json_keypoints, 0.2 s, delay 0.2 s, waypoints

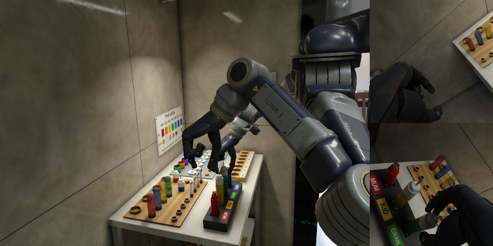R 372 -73 135, -1 -1 -100, 83 56 -1, 34, tips 15 22 124, 24 71 125, 6 72 125, -10 40 62, -21 39 56. L 342 277 303, 0 0 -100, -100 1 0, 14, tips 15 -27 124, 15 -67 126, 6 -44 74, -10 -40 66, -21 -39 60. Base. Camera 154 843 545, 36 -90 -23, -93 -36 -6
{"right": {"points": [372.4, -72.2, 254.5, 349.3, -88.7, 134.8, 394.3, -58.1, 134.3], "thumb": [14.7, 21.9, 124.1], "index": [24.3, 71.1, 125.3], "middle": [5.7, 71.6, 125.4], "ring": [-9.8, 39.8, 61.8], "little": [-21.5, 39.1, 55.5]}, "left": {"points": [341.6, 277.0, 423.4, 324.9, 277.4, 303.4, 358.7, 277.0, 303.4], "thumb": [14.8, -26.6, 124.0], "index": [15.0, -67.3, 125.7], "middle": [6.4, -43.5, 74.2], "ring": [-9.8, -40.4, 66.1], "little": [-21.1, -38.8, 59.8]}, "base": [0.0, 0.0, 0.000]}

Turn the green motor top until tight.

{"right": {"points": [372.5, -72.8, 255.4, 361.8, -98.6, 135.5, 382.7, -47.6, 135.3], "thumb": [14.9, 21.5, 124.1], "index": [23.3, 72.1, 125.3], "middle": [6.5, 72.2, 125.4], "ring": [-9.8, 40.2, 65.4], "little": [-20.6, 39.0, 58.4]}, "left": {"points": [341.8, 277.3, 423.2, 325.1, 277.7, 303.2, 358.8, 277.4, 303.3], "thumb": [14.9, -25.8, 124.0], "index": [14.9, -67.0, 125.6], "middle": [6.2, -43.6, 74.2], "ring": [-9.9, -40.5, 66.1], "little": [-20.9, -38.7, 59.8]}, "base": [-0.3, 0.2, 0.000]}
